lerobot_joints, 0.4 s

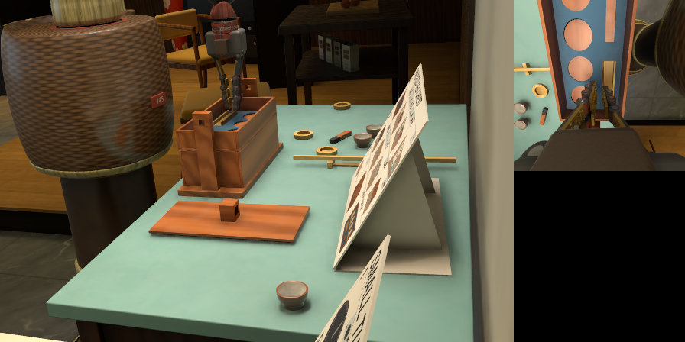R joints -30 6 62 107 -3 5 113, 314 162 941, 0 -1 -100, -99 -17 0, 11. Torso joints 427. Base. Camera 1029 -1159 1313, -42 84 -35, 90 42 -9
{"j1.pos": -29.7, "j2.pos": 5.9, "j3.pos": 61.6, "j4.pos": 107.5, "j5.pos": -2.6, "j6.pos": 5.0, "j7.pos": 112.6, "grip.pos": 8, "t1.pos": 426.7, "forward.pos": 0.0, "left.pos": 0.0, "turn_left.pos": 0.0}

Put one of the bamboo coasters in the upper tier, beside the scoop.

{"j1.pos": -29.2, "j2.pos": 5.4, "j3.pos": 54.2, "j4.pos": 105.1, "j5.pos": -1.1, "j6.pos": 15.2, "j7.pos": 95.6, "grip.pos": 20, "t1.pos": 426.7, "forward.pos": -0.1, "left.pos": 0.0, "turn_left.pos": 0.0}
